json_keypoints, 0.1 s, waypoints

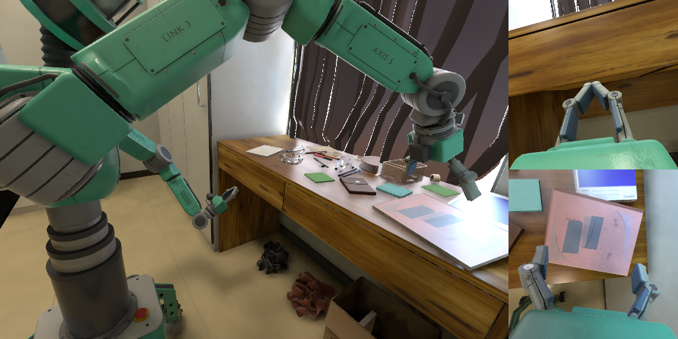R 691 -483 882, 45 -12 -88, -26 -97 0, 116. L 583 239 592, 84 -1 55, -1 -100 0, 0. Base. Camera 92 -658 1071, 52 78 -34, 84 -54 4
{"right": {"points": [636.6, -468.9, 987.6, 708.6, -417.7, 881.7, 673.5, -549.1, 881.6]}, "left": {"points": [483.1, 239.2, 526.2, 583.4, 228.6, 591.9, 583.6, 248.6, 591.9]}, "base": [0.0, 0.0, 0.000]}

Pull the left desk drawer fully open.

{"right": {"points": [636.9, -468.6, 987.1, 708.8, -417.4, 881.1, 673.7, -548.8, 881.1]}, "left": {"points": [483.1, 239.6, 525.8, 583.6, 229.1, 591.2, 583.7, 249.1, 591.2]}, "base": [0.0, -0.3, 0.000]}
